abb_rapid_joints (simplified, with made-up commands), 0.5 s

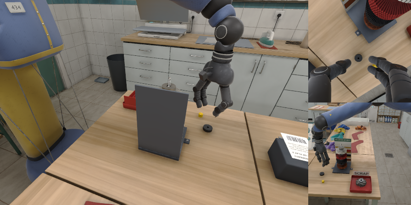R joints 104 7 -143 48 -57 43 5, 1049 -196 125, -1 -1 -100, -68 74 0, 47, tips 0 -35 177, 15 34 178, -15 34 178. Torso joints 699. Camera 951 -726 460, -18 82 -54, 98 22 1
MoveAbsJ [104.0,7.1,-143.4,48.1,-56.8,43.2,4.8], v10, fine, tool0;
g_MoveTo 47.0;
Set_thumb [0.0,-35.1,176.8];
Set_index [15.2,34.3,178.3];
Set_middle [-15.2,34.4,178.3];
Set_torso [699.4];

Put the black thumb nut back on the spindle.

MoveAbsJ [96.4,4.5,-140.8,37.7,-59.3,41.9,-20.5], v150, fine, tool0;
g_MoveTo 42.8;
Set_thumb [0.0,-33.6,176.4];
Set_index [15.2,32.3,177.9];
Set_middle [-15.2,32.4,177.8];
